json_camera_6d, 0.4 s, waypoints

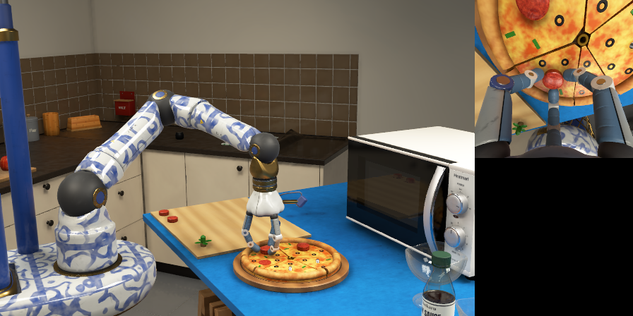R 72 220 1435, 3 97 23, -50 21 -84, 32, tips 0 -25 146, 20 13 146, -20 11 147. Base. Camera 579, -2 -97 -22
{"arm": {"position": [0.072, 0.220, 1.435], "rotation": [0.863, 0.089, -0.498, -0.505, 0.213, -0.836], "gripper": 0.032, "thumb": [0.000, -0.025, 0.146], "index": [0.020, 0.013, 0.146], "middle": [-0.020, 0.011, 0.147]}, "base": [0.000, 0.000, 0.000]}

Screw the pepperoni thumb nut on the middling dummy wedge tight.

{"arm": {"position": [0.072, 0.220, 1.437], "rotation": [0.930, -0.109, 0.352, 0.367, 0.200, -0.908], "gripper": 0.037, "thumb": [0.000, -0.027, 0.146], "index": [0.022, 0.014, 0.146], "middle": [-0.022, 0.013, 0.146]}, "base": [0.000, 0.000, 0.000]}
